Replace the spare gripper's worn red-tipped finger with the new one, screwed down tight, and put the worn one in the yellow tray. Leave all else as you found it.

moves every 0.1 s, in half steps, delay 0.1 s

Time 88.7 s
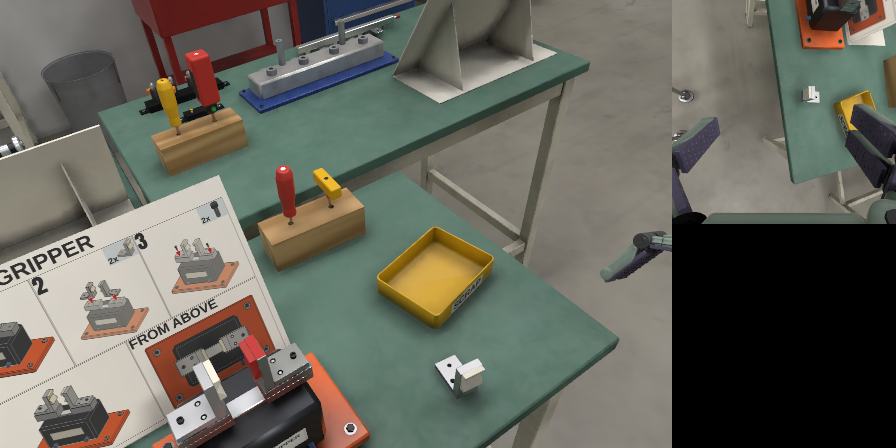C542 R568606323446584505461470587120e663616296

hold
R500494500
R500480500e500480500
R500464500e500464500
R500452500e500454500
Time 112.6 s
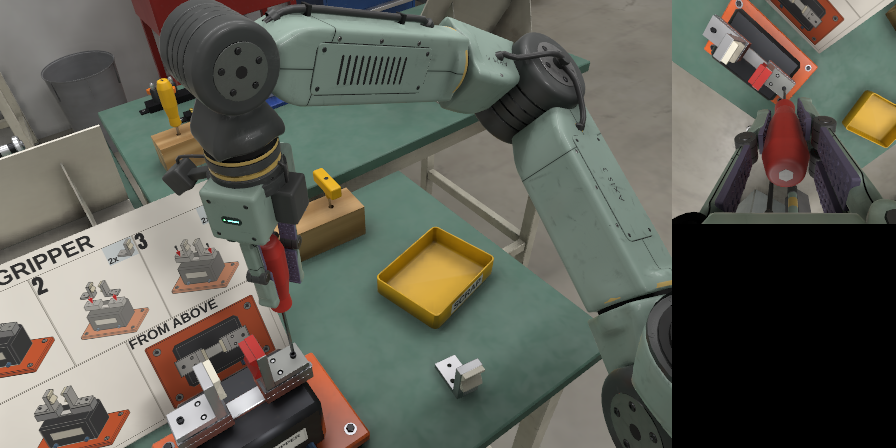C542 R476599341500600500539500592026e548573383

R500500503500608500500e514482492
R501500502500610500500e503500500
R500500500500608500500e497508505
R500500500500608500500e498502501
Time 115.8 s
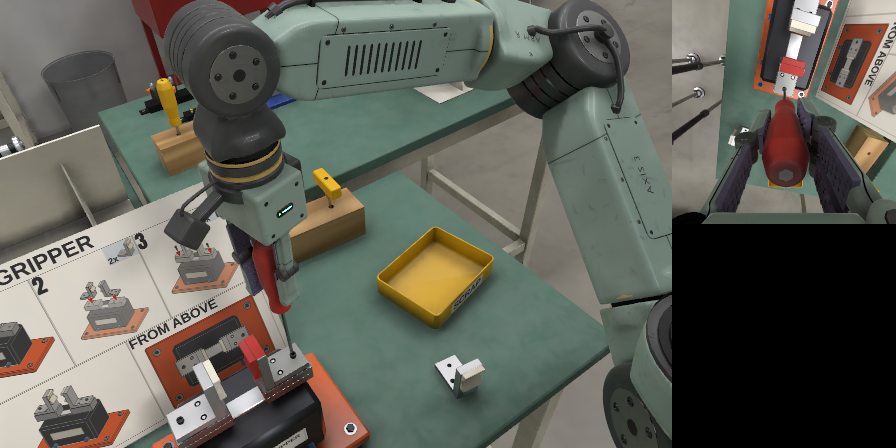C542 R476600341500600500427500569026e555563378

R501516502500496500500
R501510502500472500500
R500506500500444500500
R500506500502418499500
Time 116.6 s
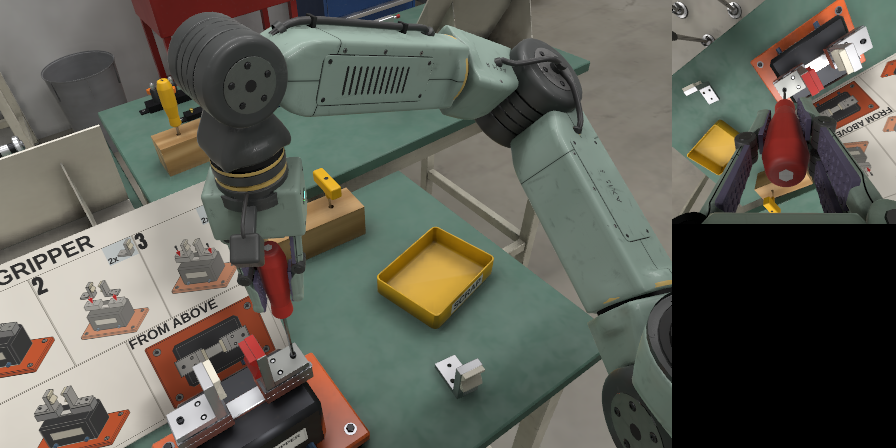C542 R476602341499600501401499489026e548575384

R500506500499390498500e500504503
R500506500500390500500e500506503
R500506500500390500500e500506503
R498506501499390498500e497508502
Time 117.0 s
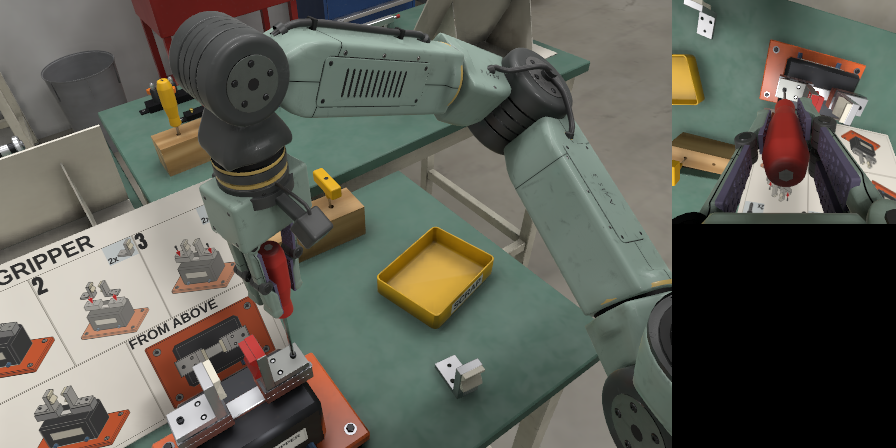C542 R476602341499600501439500421026e546578385

R498506501499392498500e497506502
R500506500499392498500e503498500
R500506500499388498500e498504501
R500506500499390498500e496506501
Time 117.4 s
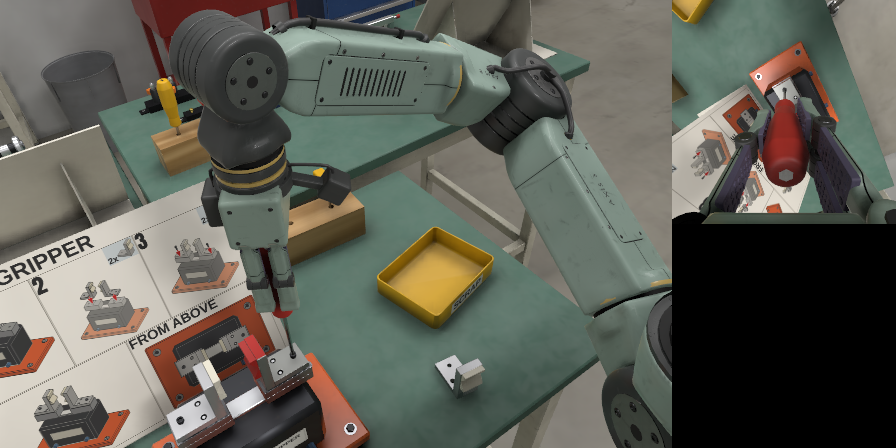C542 R476602341499600500514500401026e546578385

R499506498499390498500e502498499
R499506498499390498500e497500500
R499506498500390500500e496504501
R500506500499392498500e502498499
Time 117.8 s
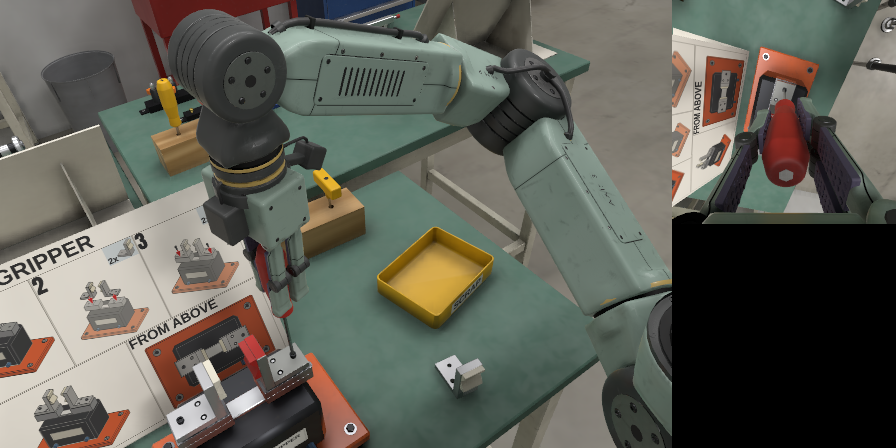C542 R476602341499600500581500442026e546578385

R500506500499392498500e497502500
R500506500500392500500e496504501
R500506497502388499500e494502499
R499506498502392499500e497502500
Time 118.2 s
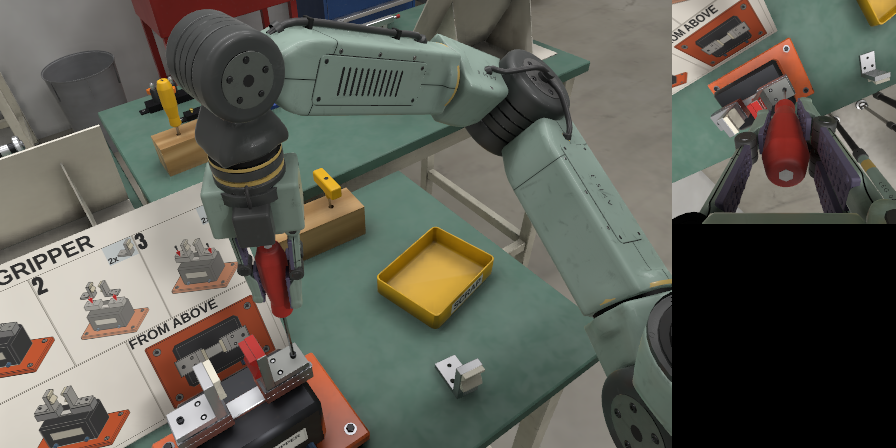C542 R476602341500600499599501517026e546578385

R500506500502388499500e500500500
R500506500499392498500e500500500
R500506500499390498500e497506502
R500506500500388500500e498504501
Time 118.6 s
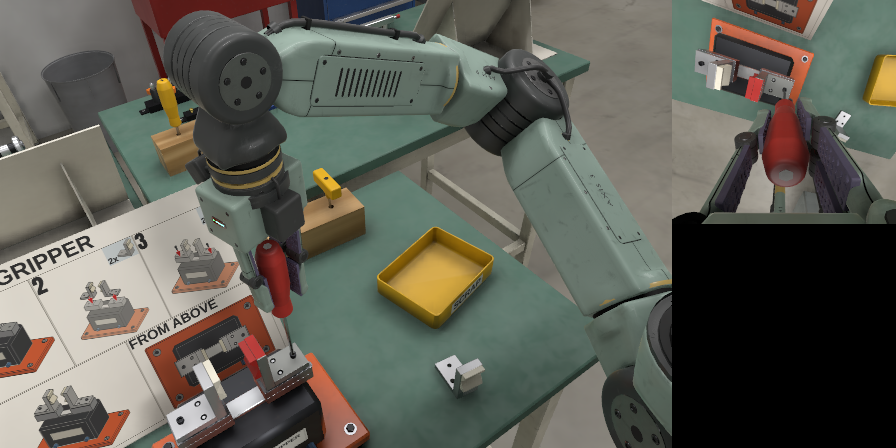C542 R476602341500600500556500583026e545578385

R500506500500392500500e492514503
R500506500500410500500e488520504
R500504500500428500500e498502501
R500492500500458500500
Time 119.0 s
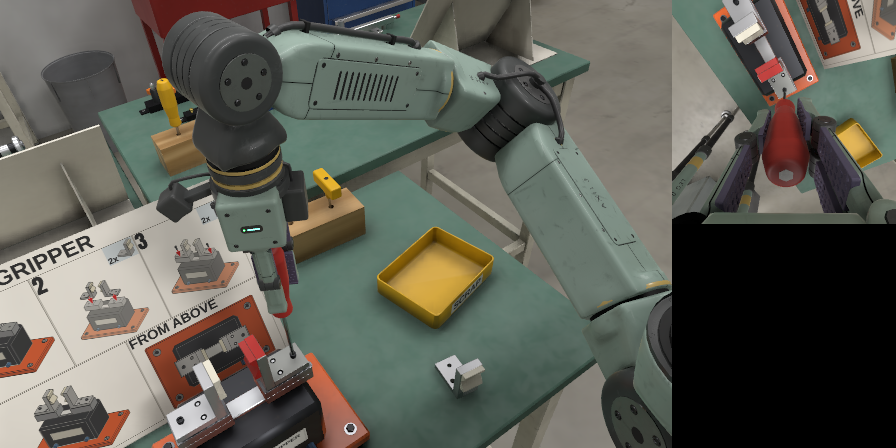C542 R476602341500600500487500599026e543580385

R500482500500490500500e505482493
R500482500500526500500e511474491
R500492500500556500500e520468490
R500498500500582500500e521472491
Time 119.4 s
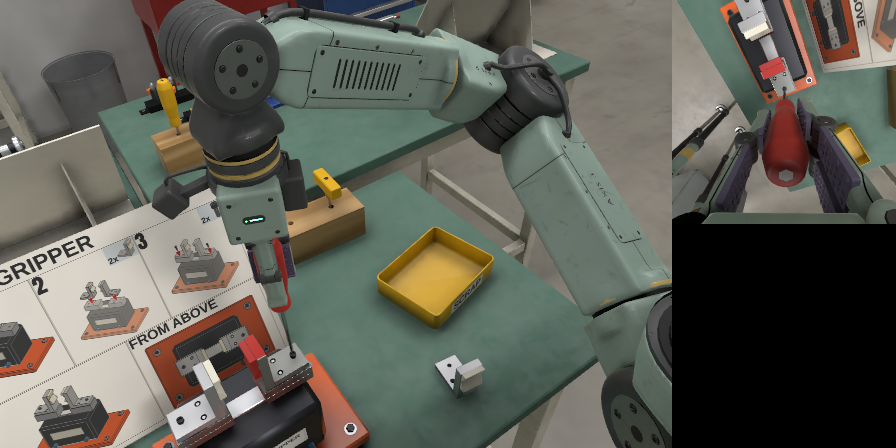C542 R476599341501600500489500599026e545577384

R498500501500598500500
R500500500500604500500e527462486
R501500502500608500500e520474490
R501498502500608500500e506494498
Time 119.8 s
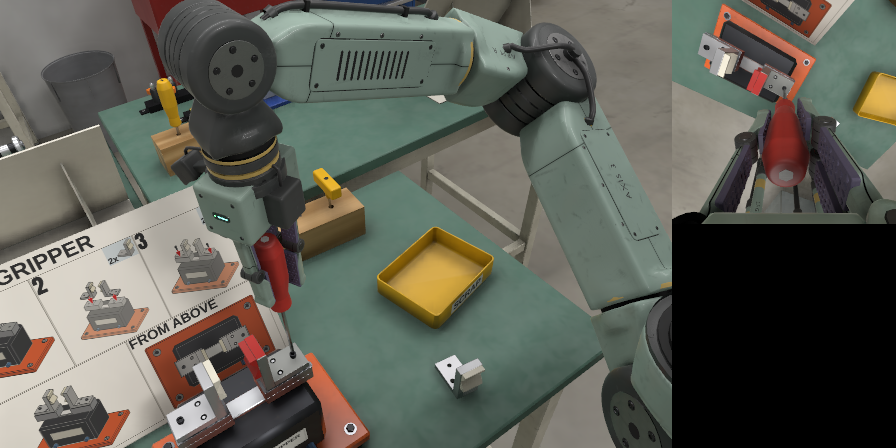C542 R476599341501600500558500582026e550570382

R500500503500608500500e501502502
R498500501500608500500e501502502
R500500500500610500500e498506504
R500500500500608500500e498506504
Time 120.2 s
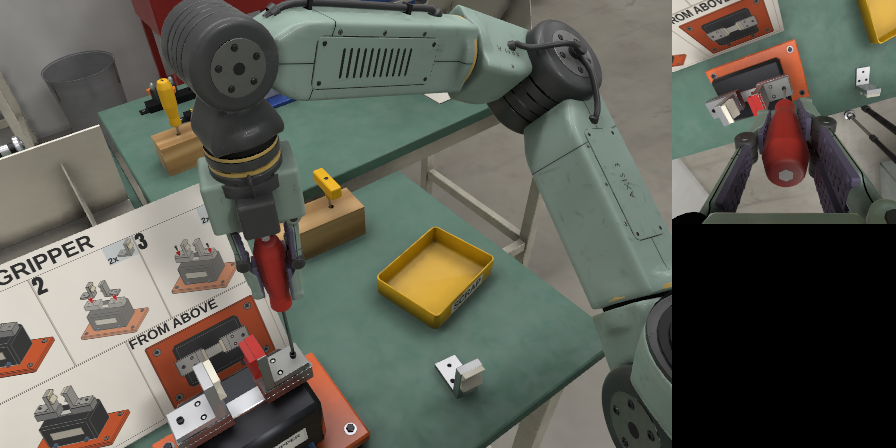C542 R476599341500600499599500515026e551569381

R501500502500608500500e504496499
R501500502500608500500e504496499
R502498499500608500500e500500500
R502500499500608500500e500500500
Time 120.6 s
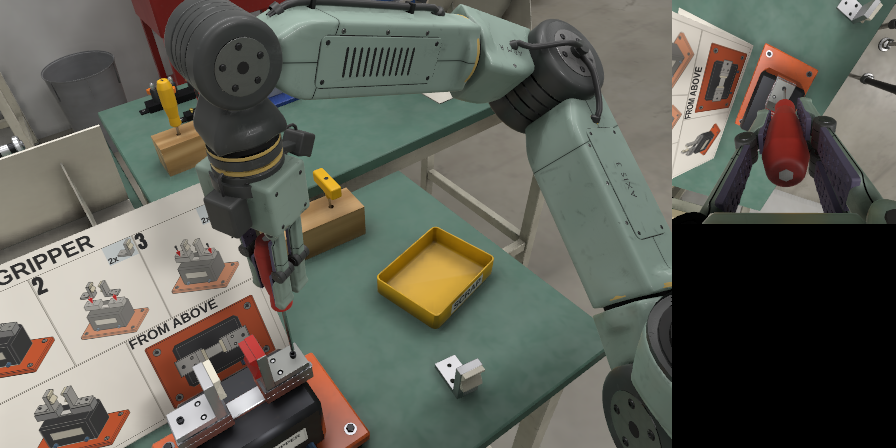C542 R476599341500600499579500439026e551569382

R500500500500610500500e500500500
R500500500500608500500e497504502
R500500500500610500500e503496498
R500500500500608500500e505494496
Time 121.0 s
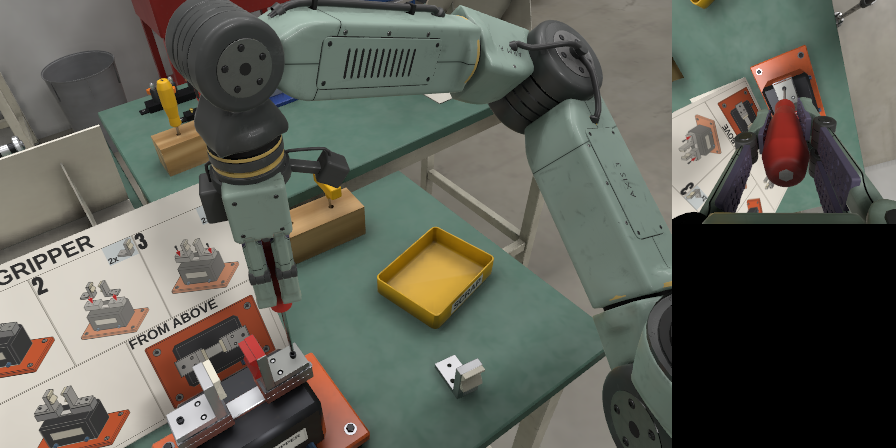C542 R476599341499600500511500401026e551569382

R502498499500610500500e500500500
R502498499500610500500e496504501
R500500500500606500500e497500500
R500500500500606500500e500500500
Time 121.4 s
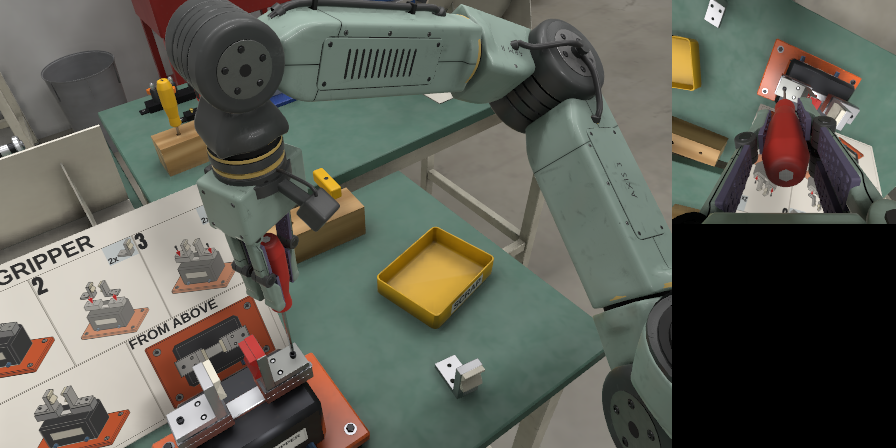C542 R476599341499600501435500424026e551569381

R499500498500608500500e496504501
R499500498500610500500e500500500
R500500500500610500500e502496499
R502500499500610500500e509488495
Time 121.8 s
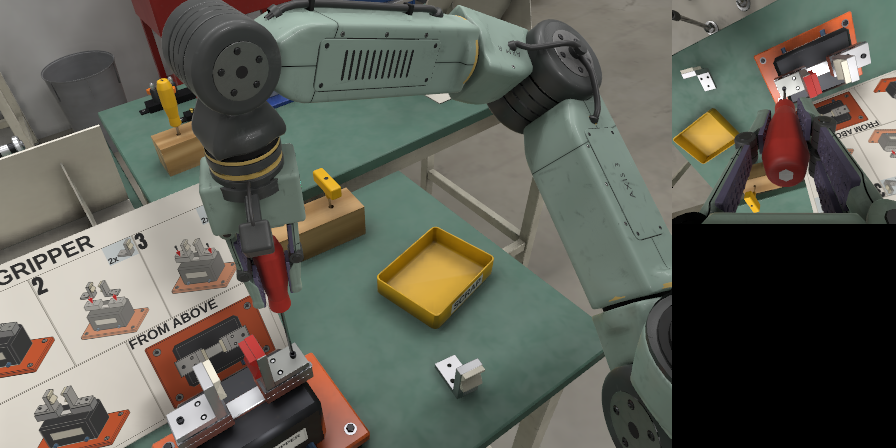C542 R476599341500600501400500494026e551569381

R500500500500606500500e508488494
R499498498500592500500e506492495
R499498498498572501500
R500500500500542500500
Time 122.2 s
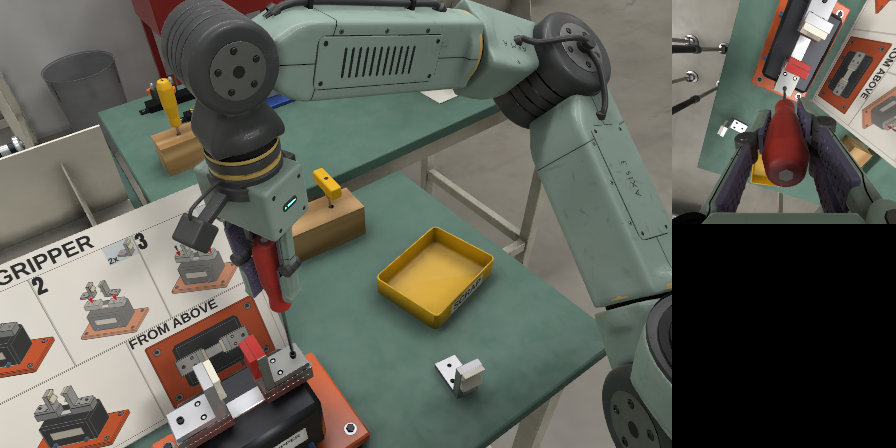C542 R476599341500600500421500561026e552567380

hold
hold
R500504500
R500510500
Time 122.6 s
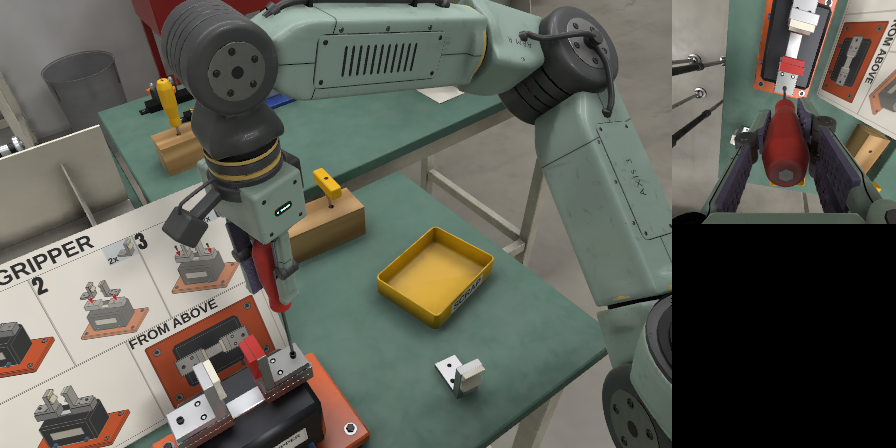C542 R476599341501600500428500570026e553565379

R500514500
R500516500500496500500
R501510502500474500500
R501506502500444500500
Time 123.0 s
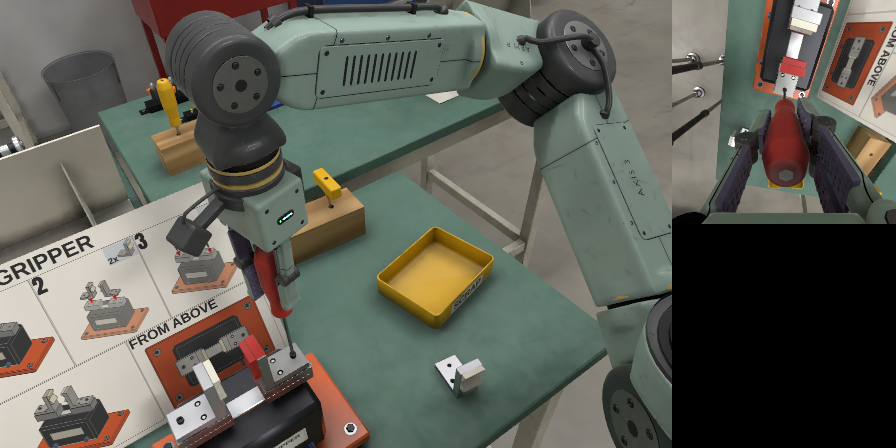C542 R476602341500600501426500568026e553566380

R501506502500416500500
R500506500500398500500
R500506500500392500500e469552519
R498506501499390498500e480532510
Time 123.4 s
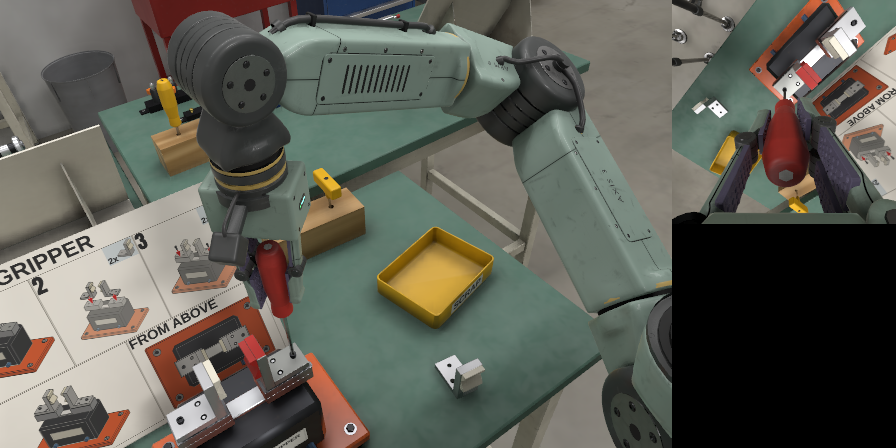C542 R476602341500600501401499511026e548574384

R498506501499390498500e494514505
R500506500499390498500e500506503
R500506500500388500500e502504503
R500506500499388498500e501504502
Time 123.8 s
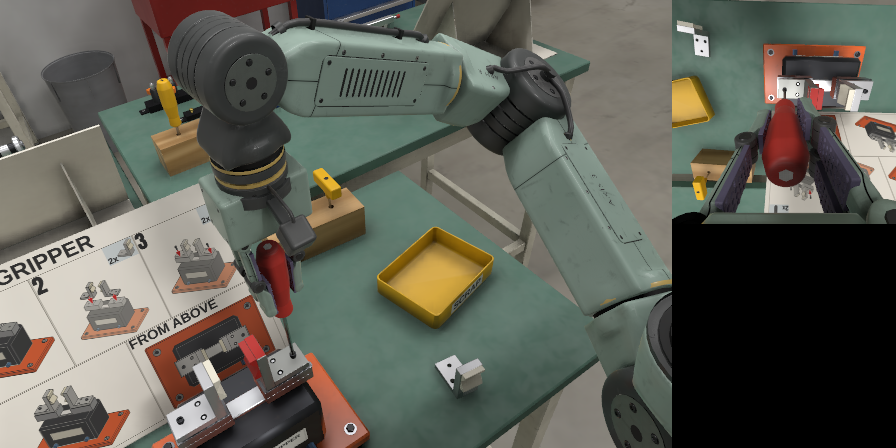C542 R476602341499600501423500436026e546578385

R500506500499390498500e501504502
R500506500499388498500e501502502
R500506500499390498500e498502501
R500506500499392498500e498502501
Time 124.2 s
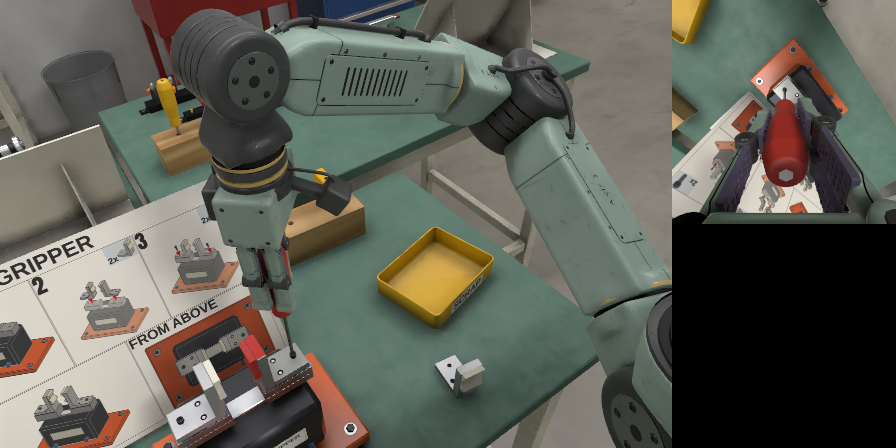C542 R476602341499600500494500400026e546578385

R500506500500390497500e497502500
R500506500500388497500e497502500
R500506500500390497500e497502500
R500506500500390497500e497502500
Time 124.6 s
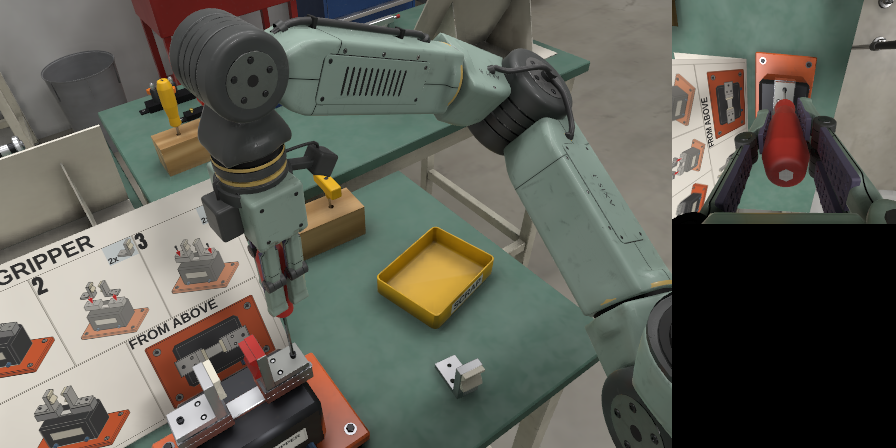C542 R476602341499600500568501426026e546578385

R500506500500390497500e491508502
R500506500500390497500e494502499
R500506500500390497500e500494497
R500506500500388497500e497502500
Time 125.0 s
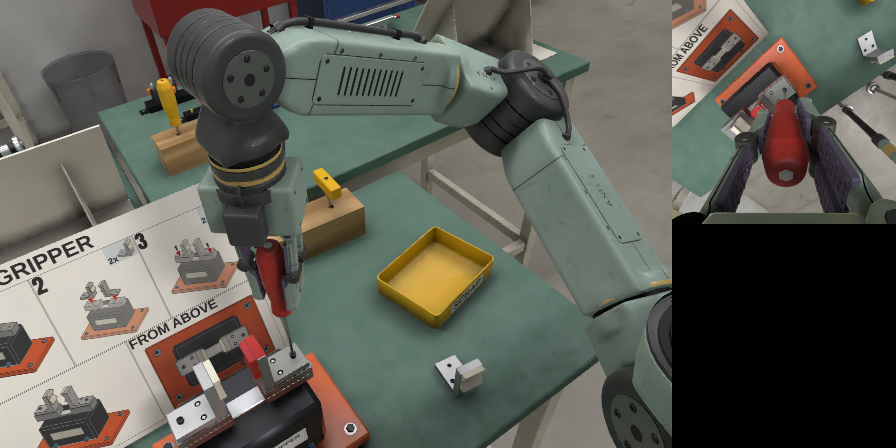C542 R476602341499600499600501498026e546579385

R500506500502388499500e497502500
R500506500502392499500e502496499
R500506500502390499500e497502500
R500506500502390499500e498502501
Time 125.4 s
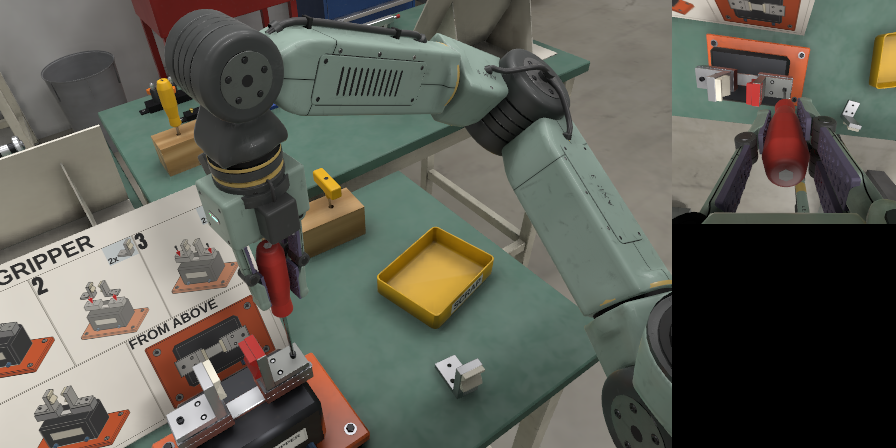C542 R476602341500600500570500571026e545578385

R500506500502388499500e488518504
R500506500500394500500e481532508
R500506500499408498500e484524505
R500504500499426498500e494508502
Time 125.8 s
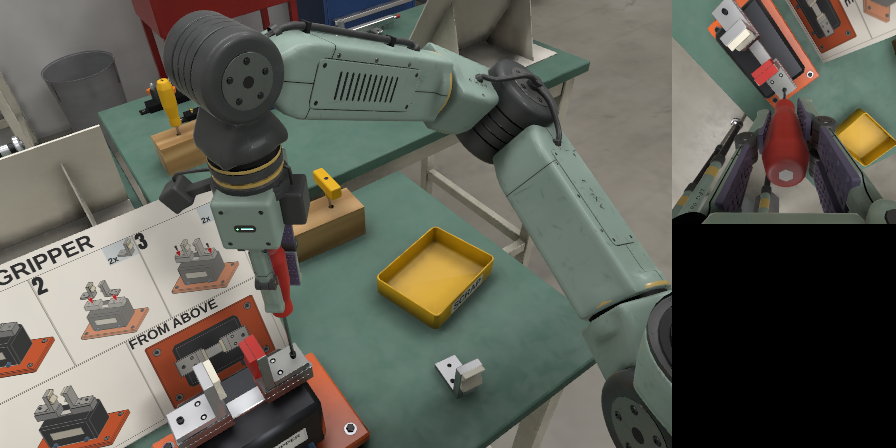C542 R476602341500600500500500600026e543581385

R500494500500456500500e503492498
R500482500500488500500
R501482502500524500500e511472491
R500492500500554500500e521466491
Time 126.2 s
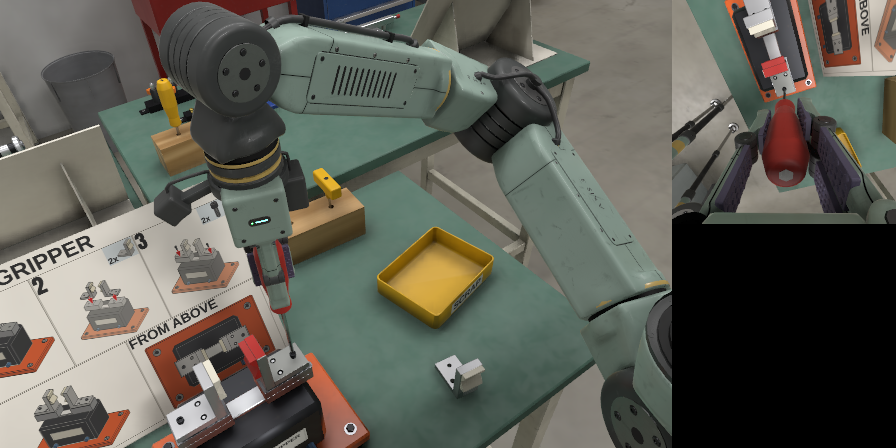C542 R476599341500600500477500597026e543581385

R500500500500582500500e529458488
R500500500500600500500
R498498501500608500500
R498498501500608500500e518476491
